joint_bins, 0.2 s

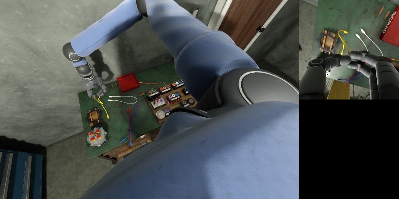R joints 92 25 -113 101 -67 -1 -107, 724 -70 1025, -2 1 -100, 4 -100 -1, 0, tips 0 -7 157, 15 11 157, -15 4 159. Torso joints 941. Base. Head -39 58. Camera 112 -49 1742, 41 -33 -85, -63 -77 0

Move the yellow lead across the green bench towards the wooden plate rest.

121 121 125 105 135 128 113 1 128 128 128 128 128 128 128 128 128 128 128 128 128 128 128
